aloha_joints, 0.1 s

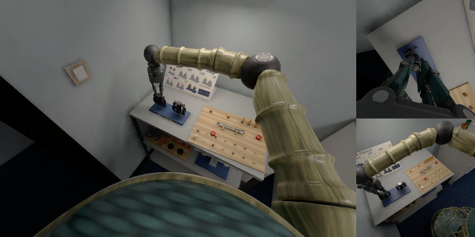R joints 97 -5 80 72 101 83 -136, 740 305 156, 0 -1 -100, 51 -86 1, 20. Torso joints 658. Camera 125 19 683, 62 16 -76, 25 -97 0
[1.702, -0.082, 1.390, 1.249, 1.755, 1.443, -2.367, 0.18, 0.658]

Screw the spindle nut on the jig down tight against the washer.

[1.696, -0.080, 1.399, 1.253, 1.744, 1.448, -2.579, 0.18, 0.658]
